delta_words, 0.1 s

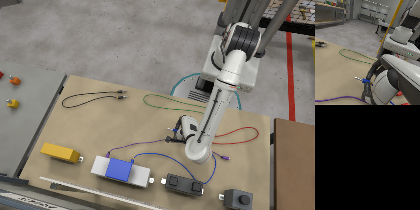R 89 1012 327, -31 95 9, 30 1 95, 0, tips 23 52 154, 27 79 156, 9 64 89, -14 61 80, -31 60 72. Base. Camera 1875, -1 90 43, 100 1 0

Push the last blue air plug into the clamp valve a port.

R right 6 up 1 near 15 ccw 9t505524488i504479487m500499501r499500500l501500500 B500500500
